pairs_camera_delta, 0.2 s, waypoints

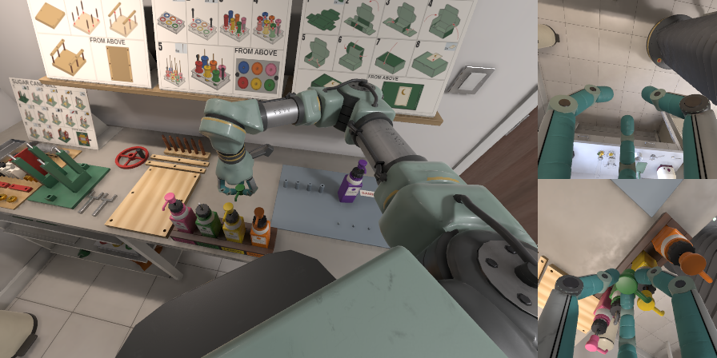R -81 25 563, -1 53 85, -4 85 -53, 21, tips 0 -19 146, 16 9 146, -16 9 146. L -488 98 58, 0 64 77, 88 -36 31, 40, tips 0 28 146, 24 -14 146, -24 -14 146. Head -25 50. Camera 693, 0 -64 -77

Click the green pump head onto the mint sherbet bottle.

R: position x=-65 y=+9 z=-12 rotation rx=-0.5 ry=-1.6 rz=-1.3 grip=-14 thumb thumb_x=+0 thumb_y=+16 thumb_z=-8 index index_x=-21 index_y=-12 index_z=-12 middle middle_x=+21 middle_y=-13 middle_z=-13 | L: position x=+0 y=+0 z=+0 rotation rx=+0.0 ry=+0.0 rz=+0.0 grip=+1 thumb thumb_x=+0 thumb_y=+0 thumb_z=+0 index index_x=+0 index_y=+0 index_z=+0 middle middle_x=+0 middle_y=+0 middle_z=+0
